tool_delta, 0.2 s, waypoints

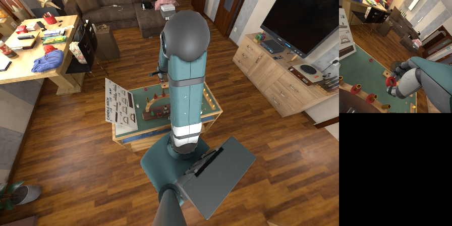R -58 587 611, 0 100 -2, -21 2 98, 25, tips 15 27 124, 24 68 125, 7 65 125. Base. Camera 1711, 0 87 50, 100 0 0

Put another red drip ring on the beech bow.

R500499500500500499485t500509498i499496499m500496499 B504500444
